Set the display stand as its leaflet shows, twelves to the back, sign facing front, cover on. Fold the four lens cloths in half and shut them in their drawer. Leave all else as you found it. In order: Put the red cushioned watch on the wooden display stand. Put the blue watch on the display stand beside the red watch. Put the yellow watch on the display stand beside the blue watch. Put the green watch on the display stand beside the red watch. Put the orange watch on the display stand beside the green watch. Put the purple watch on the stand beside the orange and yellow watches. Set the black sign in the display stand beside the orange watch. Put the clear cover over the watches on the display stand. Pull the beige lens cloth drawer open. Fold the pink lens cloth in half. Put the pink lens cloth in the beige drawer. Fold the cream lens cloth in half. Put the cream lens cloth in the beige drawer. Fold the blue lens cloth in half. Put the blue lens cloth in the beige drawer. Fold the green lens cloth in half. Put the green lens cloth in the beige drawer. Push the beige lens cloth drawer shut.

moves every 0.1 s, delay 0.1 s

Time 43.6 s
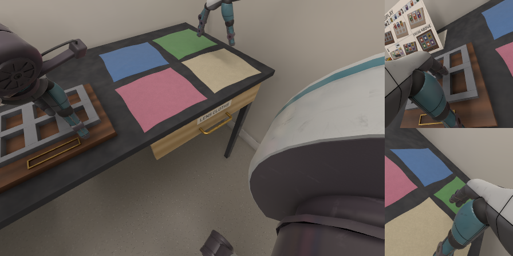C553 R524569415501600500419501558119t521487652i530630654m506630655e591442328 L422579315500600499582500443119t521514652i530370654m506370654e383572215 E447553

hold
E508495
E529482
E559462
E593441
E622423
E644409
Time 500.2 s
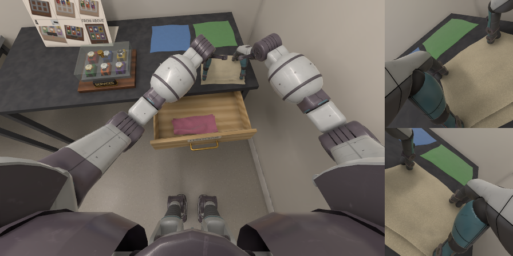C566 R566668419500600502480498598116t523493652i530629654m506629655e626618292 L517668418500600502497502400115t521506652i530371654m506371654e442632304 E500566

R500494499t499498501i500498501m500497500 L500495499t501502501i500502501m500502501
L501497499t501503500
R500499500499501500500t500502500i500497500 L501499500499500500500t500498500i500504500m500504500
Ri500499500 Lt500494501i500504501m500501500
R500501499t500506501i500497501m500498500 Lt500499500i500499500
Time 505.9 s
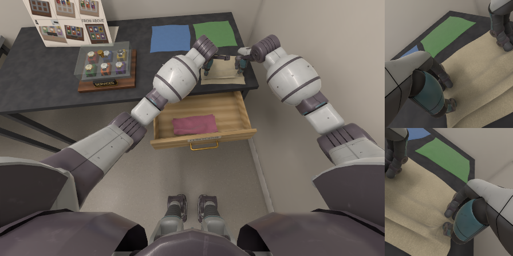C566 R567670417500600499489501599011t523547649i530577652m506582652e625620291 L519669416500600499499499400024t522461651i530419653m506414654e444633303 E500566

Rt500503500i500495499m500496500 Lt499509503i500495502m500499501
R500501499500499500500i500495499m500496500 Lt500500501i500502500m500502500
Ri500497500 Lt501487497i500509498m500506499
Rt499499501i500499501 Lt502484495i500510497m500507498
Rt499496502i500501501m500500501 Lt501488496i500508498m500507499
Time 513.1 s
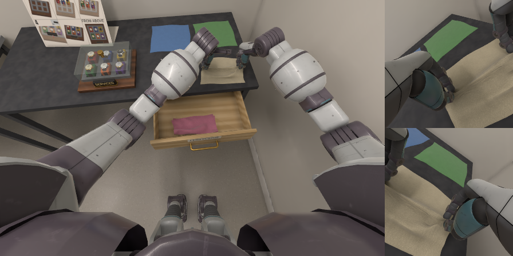C566 R567662416500600499489501599000t523552650i530571653m506570653e627618292 L519662415500600499499499400000t522447651i530430654m506431653e443631306 E500566

Rm500498499 Lt501488496i499510496
Lm501503499
R500500499i500491497m500497499
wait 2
Rt501510496i499490497
hold
R500500500 L500500500
R500499500 L500499500
R500496500 L500496500
R500491500 L500491499
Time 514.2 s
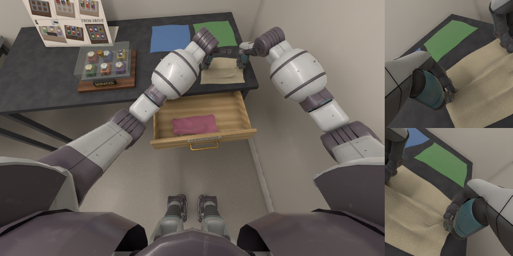C566 R567662416500600499489501599000t522553651i529571654m506569653e627618292 L519662415500600499499499400000t522447651i530431654m506432653e443631306 E500566

R500486500 L500486498
R499482499 L499482497
R497480497 L498480495
R495478495500499500500 L496479492500499500500
R493477492501498500500 L493478489
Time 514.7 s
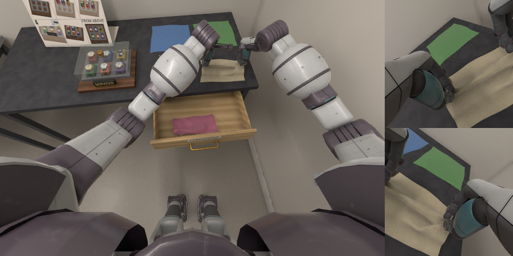C566 R567655416500600499489501599000t522553651i529571654m506569653e628616293 L519654414500600499499499400000t522447651i530432653m506432653e443630307 E500566

R492477489501497500500 L491477487
R490478487500497500500e508493500 L489477485501499500500e483496501
R488479485500498500500 L488479483e474492504
R485483483500498500500 L485485480e471493501
R482490479500497500500 L482491476500499500500e474501493
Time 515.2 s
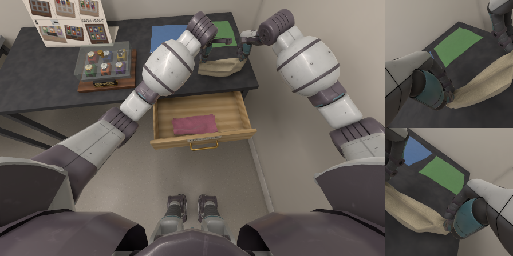C566 R562643410500600500485500599000t522553651i529571654m506569653e631613293 L514642407500600501501501400000t522447651i530432653m506432653e435629307 E500566

R484496481 L484496479
R492498489 L492499488
hold
hold
hold
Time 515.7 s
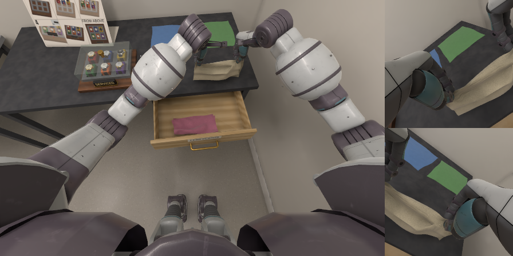C566 R557639403500600501482499598000t522553651i529571654m506569653e632613291 L509639399500600502502502400000t522447651i530432653m506432653e428630304 E500566

hold
L499499500
R499499499 L499499499
R499500500
hold
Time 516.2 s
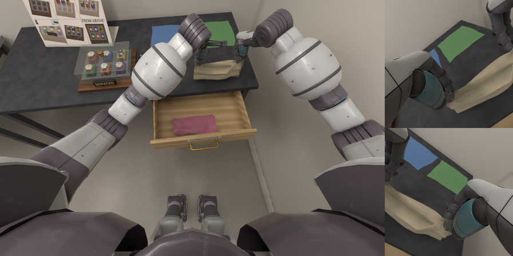C566 R557640403500600500482500598000t522553651i529571654m506569653e632613291 L509640399500600501502501400000t522447651i530432653m506432653e428629304 E500566

hold
hold
R491499488501499500500 L491499488
R482498477501498500500 L482498476501499500500
R477498470501498500500 L477498469
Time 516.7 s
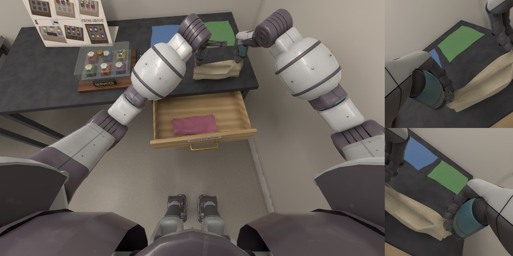C566 R555640401500600501482499598000t522553651i529571654m506569653e632614290 L508640398500600501502501400000t522447651i530432653m506432653e426630302 E500566

R477497471501498500500 L478497469501499500500
R478499472501498500500 L479499469
R478500473501498501500 L479501470500499501500
R479503473501498501500 L479502471501499501500e475504478
R479504473502498500500 L479504472502499500500e474503477
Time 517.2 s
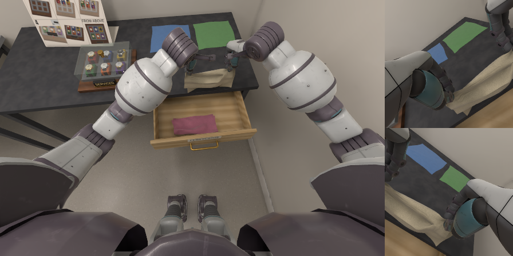C566 R544639387499600504478496597000t522553651i529571654m506569653e632618285 L497639382500600503504503400000t522447651i530432653m506432653e415635291 E500566

R479508474502498500500 L480507472502499500500e474504474
R479511475502498501500 L480511473502499500500
R481512476503499501500 L481512474503499500500
R481513476503499501500 L481513474503499501500
R482514477503499500500 L483514475503500501500
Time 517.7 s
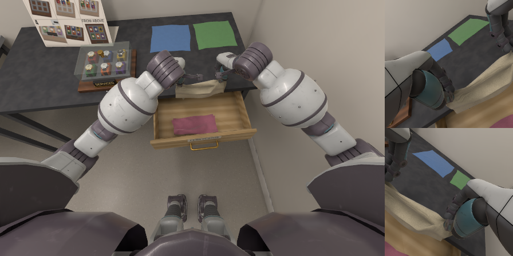C566 R534643373498600508475492597000t522553651i529571654m506569653e631623278 L487643368500600509506509401000t522447651i530432653m506432653e401637276 E500566

R484515479504499500500e499509484 L484514477503500500500
R488519483504499501500 L487518482503499500500
R493521488504499501500 L492521486504499500500
R496523491503499501500 L496523490504500500500e488500478
R498523492504500501500 L497523492504500501500
